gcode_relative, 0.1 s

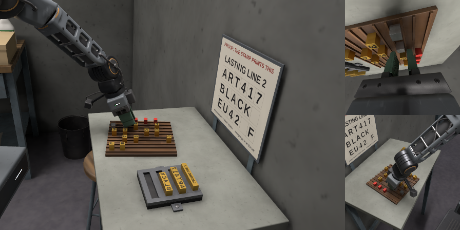R 460 320 907, 40 3 -92, -6 100 1, 23. Camera 512 -533 1369, 9 89 -45, 99 -6 8

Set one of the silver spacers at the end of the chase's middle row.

G91 G1 X-0.3 Y0.5 Z-0.4
